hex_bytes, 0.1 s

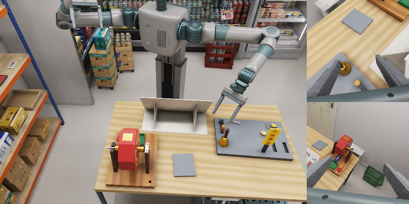R -360 605 1139, 18 51 -84, -93 -20 -32, 128. L 354 1014 852, -42 83 -36, -72 -6 69, 88. Base. Camera 1216, -2 72 69, 100 3 0

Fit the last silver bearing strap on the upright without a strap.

8008028038008008000007367C47EF8207E27AE4F6800800800
